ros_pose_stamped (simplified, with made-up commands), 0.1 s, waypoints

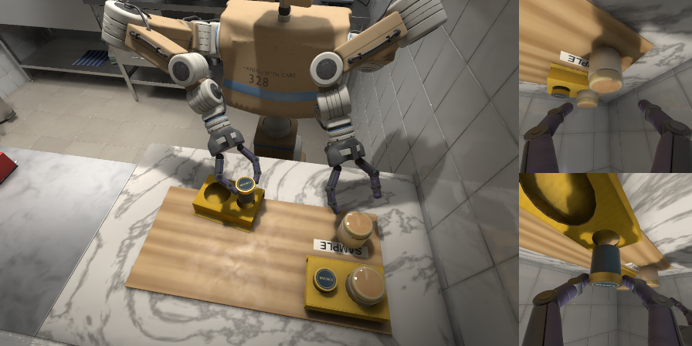R 507 -28 125, 54 51 -67, -69 73 -1, 44, tips 0 -31 146, 0 30 146. L 517 247 140, 61 38 -69, -53 85 0, 98, tips 0 58 146, 0 -57 147. Base. Camera 883 75 662, -61 -11 -78, -17 98 0
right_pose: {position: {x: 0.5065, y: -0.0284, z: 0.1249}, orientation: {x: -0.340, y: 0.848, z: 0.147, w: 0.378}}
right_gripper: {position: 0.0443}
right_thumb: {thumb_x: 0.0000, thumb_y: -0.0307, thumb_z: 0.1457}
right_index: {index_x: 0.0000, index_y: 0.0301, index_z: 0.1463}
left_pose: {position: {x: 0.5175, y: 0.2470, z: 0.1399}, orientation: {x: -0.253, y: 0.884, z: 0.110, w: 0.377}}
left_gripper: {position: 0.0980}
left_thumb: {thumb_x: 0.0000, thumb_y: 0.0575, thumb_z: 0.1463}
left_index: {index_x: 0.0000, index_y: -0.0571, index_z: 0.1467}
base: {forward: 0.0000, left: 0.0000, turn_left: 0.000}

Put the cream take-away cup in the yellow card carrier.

right_pose: {position: {x: 0.5052, y: -0.0279, z: 0.1235}, orientation: {x: -0.342, y: 0.848, z: 0.150, w: 0.377}}
right_gripper: {position: 0.0295}
right_thumb: {thumb_x: 0.0000, thumb_y: -0.0219, thumb_z: 0.1437}
right_index: {index_x: 0.0000, index_y: 0.0173, index_z: 0.1435}
left_pose: {position: {x: 0.5179, y: 0.2471, z: 0.1397}, orientation: {x: -0.251, y: 0.885, z: 0.111, w: 0.375}}
left_gripper: {position: 0.0982}
left_thumb: {thumb_x: 0.0000, thumb_y: 0.0577, thumb_z: 0.1462}
left_index: {index_x: 0.0000, index_y: -0.0573, index_z: 0.1465}
base: {forward: 0.0006, left: -0.0001, turn_left: 0.000}
